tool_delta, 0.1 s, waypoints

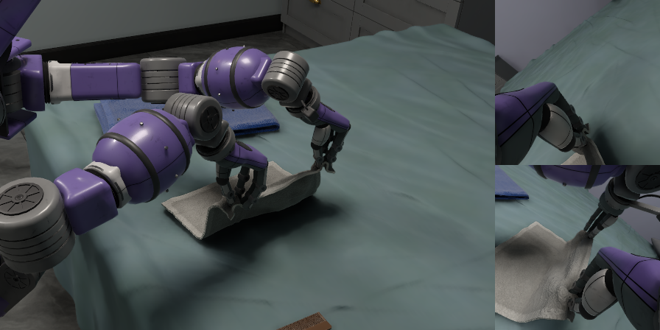R 14 642 903, -1 100 -1, 82 1 57, 1, tips 15 34 124, 21 50 126, 4 50 125, -12 47 122. L 187 642 1036, 1 100 0, -87 1 -50, 1, tips 14 -32 125, 21 -48 125, 4 -49 124, -13 -47 122. Camera 767, 3 54 84, 100 -5 0

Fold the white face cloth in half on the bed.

R580497537500500497499t500508498i499493497m501497498r500500500 L418510535499500491499t502485496i500506497m500501499r500499500
